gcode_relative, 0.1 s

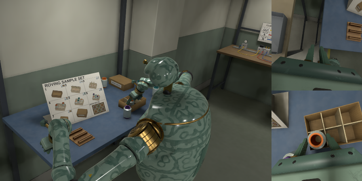R 459 -493 73, 47 -11 -88, -23 -97 -1, 62. L 490 298 168, 47 -17 -87, -34 -94 0, 18. Base. Camera -183 949 937, 35 -83 -44, -90 -43 9

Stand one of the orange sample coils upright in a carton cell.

T1 G91 G1 X-0.4 Y-0.2 Z7.7 A0.0 B0.0 C0.0 S61.8
